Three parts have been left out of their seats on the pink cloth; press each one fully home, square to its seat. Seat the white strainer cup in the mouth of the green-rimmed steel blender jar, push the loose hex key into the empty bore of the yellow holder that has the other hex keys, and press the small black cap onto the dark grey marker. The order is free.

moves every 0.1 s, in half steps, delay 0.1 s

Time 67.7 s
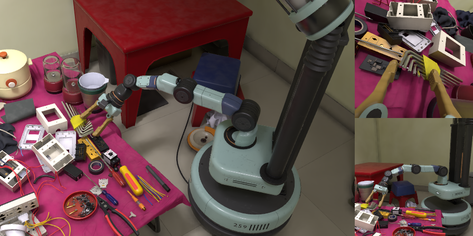C543 R442767511433567467438475575072e528718512

R504500495500500497516
R504498492
R504492492504502499504
R504496492506504498500
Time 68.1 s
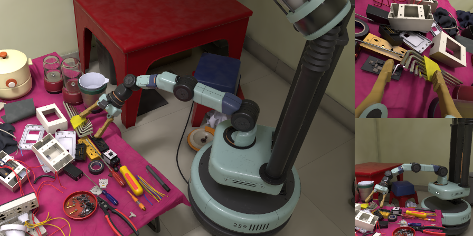C543 R443766510434568468438475575093e528713511

R504500492507504500500
R502504493508504501500
R502506496510502503500
R502508499511502504500
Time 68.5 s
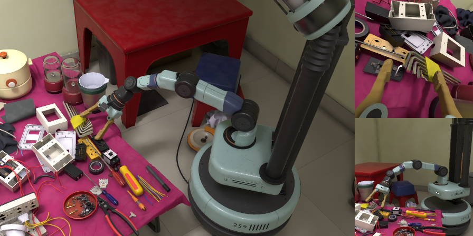C543 R443767508433569474441470574093e529708508

R501508502508502504500
R504508502506500501500
R508508504503500500500
R515508506
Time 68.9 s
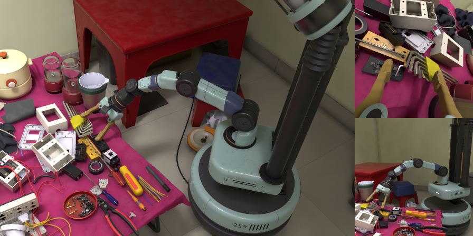C543 R444767508431569478442466574092e529706508

R522508509
R524508509
R523508507
R518508507
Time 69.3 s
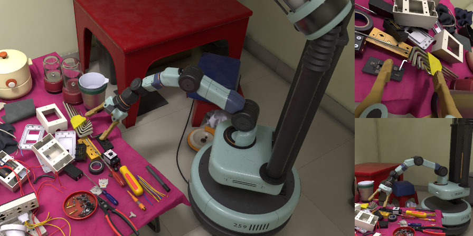C543 R449767510431568478442466574092e532702508

R514506505
R508498504
R501488502502498499500
R485488497493496498500
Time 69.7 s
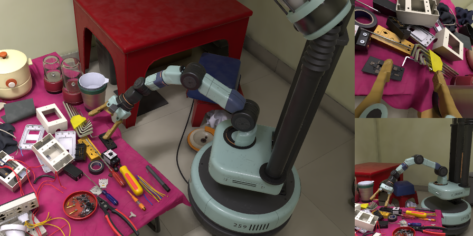C543 R450766511431569478442466574093e533700509

R471496492485498497500
R466506491486504498500
R471506492492508499500
R482504496497506500500
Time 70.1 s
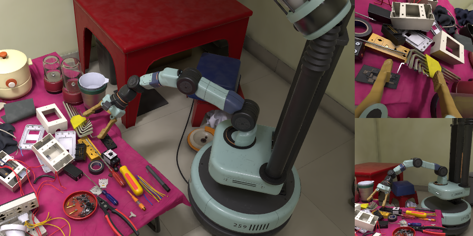C543 R444766509432568473443474578093e529707509

hold
hold
hold
R497504500501498502500
R494510499504496502500
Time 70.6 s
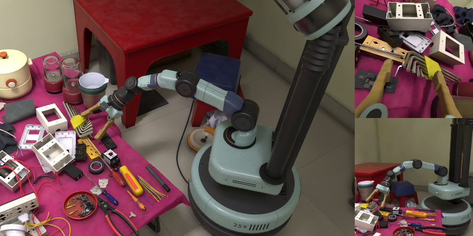C543 R443766509432568473443474578093e529709509

R497518500503496500500
R502522499499498498500
R503524498496500498500
R505528496494500495500
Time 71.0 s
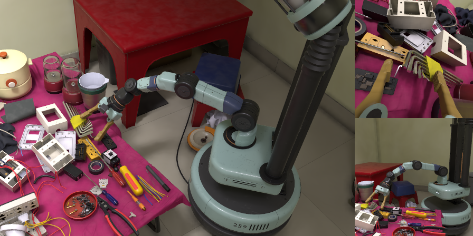C543 R443768509431568473442472576093e528711509

R505530496
R505530496492500493497
R506528495492500493497
R506528495493500490497
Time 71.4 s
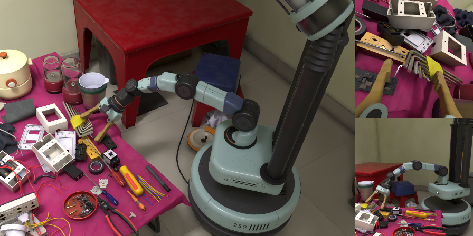C543 R443769509430566473442471576093e528711509

hold
hold
hold
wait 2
R506530495491500492493
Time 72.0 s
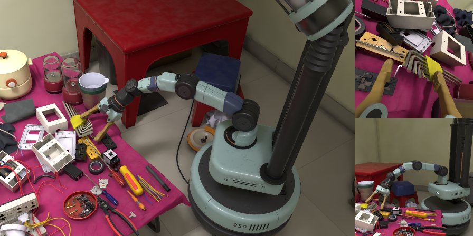C543 R443768509430567473442470576091e528711509

hold
hold
hold
hold
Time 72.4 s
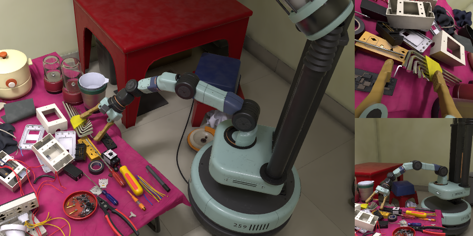C543 R442768509430566474443470576086e528711509

R510530490
R508530491491498489493
R508530494494498489500
R510532493494496489492
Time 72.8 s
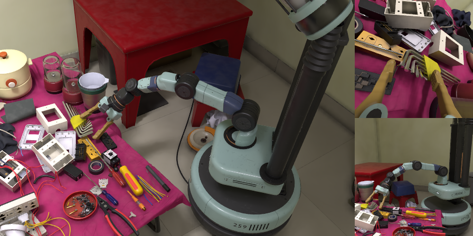C543 R442768510430566474443469576082e528712510

R508532494496496491500
R508534491496496491493
R507532492496496491500
R508532494496496491500
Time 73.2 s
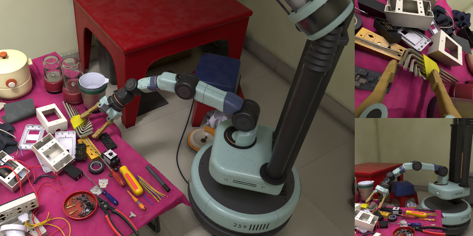C543 R442768511429566475442466574074e528712510

R506532498497496492500
hold
R506532495494496492506
hold
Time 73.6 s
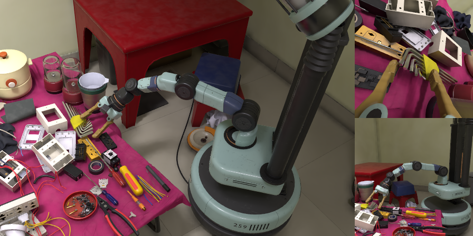C543 R442768511429566474441465572073e528712510

hold
R506532495494500489490
R505532494
R507534492496498491489
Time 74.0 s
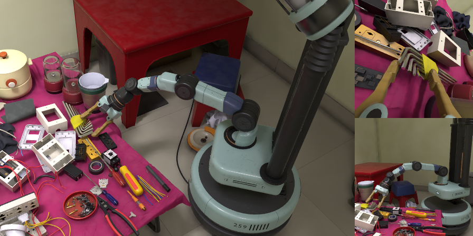C543 R441768511429566475441464572067e528713510

R506534495497496492484
R508536494500494493500
R506536495501496492491
R505536496501496492500
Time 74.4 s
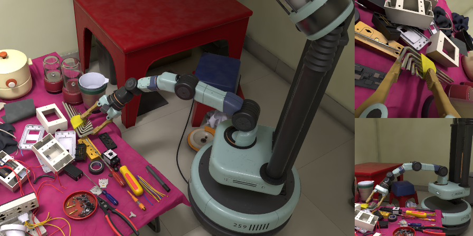C543 R441768513428565477441460570052e528713510

R505536496501496492500
R505536496502496493500
R503536498502496493500
R503534498500496493506
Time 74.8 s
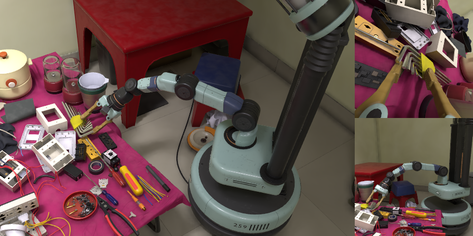C543 R441768513428566479440456566051e528713510

hold
hold
hold
R505536494501498494500
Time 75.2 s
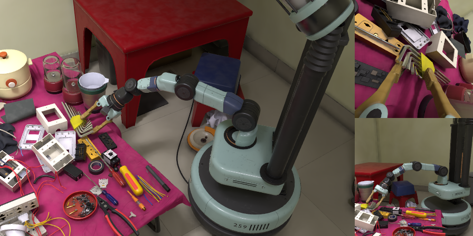C543 R441768513428566479440455566049e528713510

R506536495505496496490
R505536496508496497500
R508540494506498495492
R506538495505498494500
